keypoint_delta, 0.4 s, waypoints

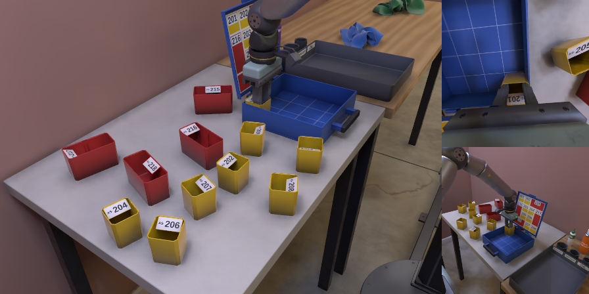R 89 484 889, 0 100 1, -60 0 -80, 29. Camera 540, -2 57 82, 100 3 0

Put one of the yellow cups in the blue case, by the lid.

R500501501497501492505500503
